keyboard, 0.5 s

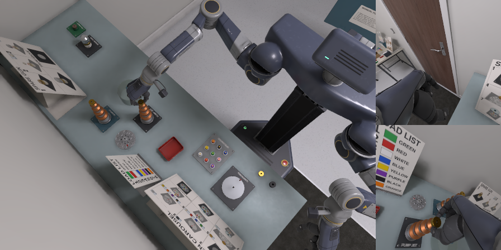R -204 1090 489, 0 100 0, -91 0 -42, 10, tips 15 28 124, 15 63 125, 7 44 63, -10 41 57, -21 41 52. L 379 974 -57, -34 94 -8, -21 0 98, 32, tips 16 -14 124, 15 -79 125, 6 -43 74, -10 -40 66, -21 -39 59. Base. Camera 1300, 0 94 33, 100 0 0

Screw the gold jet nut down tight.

R> w1 e52 l1 x10 thumb 0 6 -3 index 1 -7 -3 ring 0 2 -1 L> x1
